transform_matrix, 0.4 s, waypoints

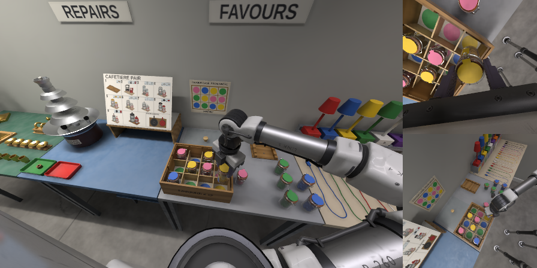R 559 32 960, 0 -1 -100, -58 -82 0, 49. Base. Camera 249 26 1413, 70 23 -67, 31 -95 0
matrix: 0.817 -0.577 0.000 0.559 -0.577 -0.817 -0.005 0.032 0.003 0.004 -1.000 0.960; gripper: 0.049
base: 0.000 0.000 0.000

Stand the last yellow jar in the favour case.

matrix: 0.817 -0.577 -0.004 0.560 -0.577 -0.817 0.004 0.032 -0.006 -0.001 -1.000 0.905; gripper: 0.039
